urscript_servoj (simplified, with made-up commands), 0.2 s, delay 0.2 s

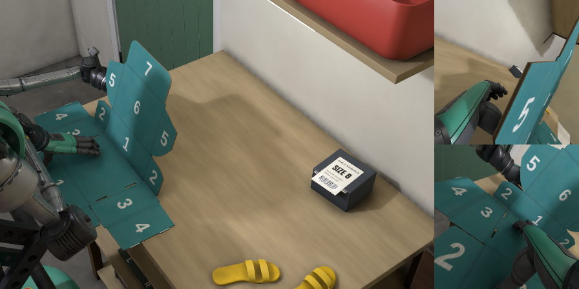R joints 28 16 -82 117 -12 -99 81, 282 67 796, 1 1 -100, 100 -2 1, 96, tips 15 -36 106, 21 130 107, 4 133 106, -13 131 105, -30 124 84. L joints 25 20 -17 71 106 -63 -8, 512 61 876, -32 -92 -22, -94 33 -1, 81, tips 16 0 125, 21 -96 126, 4 -96 125, -12 -97 121, -28 -97 106. Torso joints 284. Base. Camera -81 -1133 1978, 43 59 -68, 81 -58 0
right: servoj([0.4858, 0.2776, -1.4294, 2.0451, -0.2141, -1.7336, 1.4161])
right: rq_move(0)
right: set_thumb([0.015, -0.036, 0.106])
right: set_index([0.021, 0.130, 0.107])
right: set_middle([0.004, 0.133, 0.106])
right: set_ring([-0.013, 0.131, 0.105])
right: set_little([-0.030, 0.124, 0.084])
left: servoj([0.4294, 0.3528, -0.2973, 1.2371, 1.8436, -1.0947, -0.1364])
left: rq_move(40)
left: set_thumb([0.016, 0.000, 0.125])
left: set_index([0.021, -0.096, 0.126])
left: set_middle([0.004, -0.096, 0.125])
left: set_ring([-0.012, -0.097, 0.121])
left: set_little([-0.028, -0.097, 0.106])
set_torso([0.284])
set_base([0.000, 0.000, 0.0000])

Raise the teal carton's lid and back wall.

right: servoj([0.4782, 0.2809, -1.4008, 2.0209, -0.1487, -1.7121, 1.3987])
right: set_thumb([0.016, -0.036, 0.106])
right: set_index([0.021, 0.130, 0.108])
right: set_middle([0.005, 0.120, 0.115])
right: set_ring([-0.013, 0.131, 0.104])
right: set_little([-0.031, 0.125, 0.083])
left: servoj([0.2622, 0.5133, -0.3586, 1.6301, 1.6035, -0.9257, 0.0568])
left: rq_move(20)
left: set_thumb([0.017, 0.008, 0.124])
left: set_middle([0.004, -0.097, 0.125])
left: set_little([-0.028, -0.098, 0.105])
